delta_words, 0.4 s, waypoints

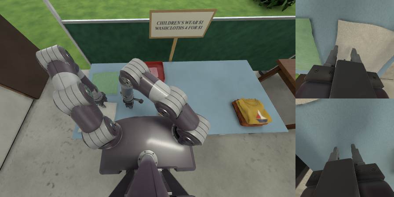R -132 777 301, -1 100 1, 6 0 100, 41. L -353 779 315, 0 100 0, -6 0 -100, 43. Base. Camera 839, 0 91 42, 100 0 0

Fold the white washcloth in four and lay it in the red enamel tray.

R left 1 tipaway 0 L left 1 down 1 near 1 tipaway 0 B450596499
